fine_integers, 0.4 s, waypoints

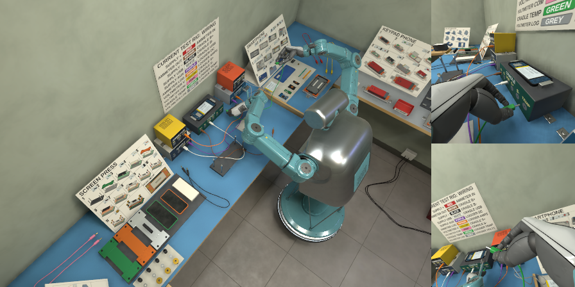R 570 -161 354, 22 86 -45, 97 -25 0, 1, tips 17 34 125, 16 56 126, 7 45 63. L 704 97 65, 65 -2 -76, -2 -100 0, 1, tips 16 -34 124, 16 -55 125, 7 -45 62. Base. Camera 55 1002 1474, 34 -41 -85, -77 -63 -1
57006,-16051,35443,-17734,-13671,-10836,103,1658,3440,12465,1599,5576,12590,671,4510,6272,70440,9694,6496,29345,-350,10933,108,1631,-3405,12430,1611,-5532,12549,679,-4494,6231,0,0,0

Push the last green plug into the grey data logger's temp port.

56865,-15653,34367,-17884,-13761,-10757,0,1693,4288,12238,1778,4636,12290,669,4516,6270,71186,9721,4444,29874,1004,10335,0,1638,-4114,12201,1723,-4785,12300,673,-4446,6267,14,15,0
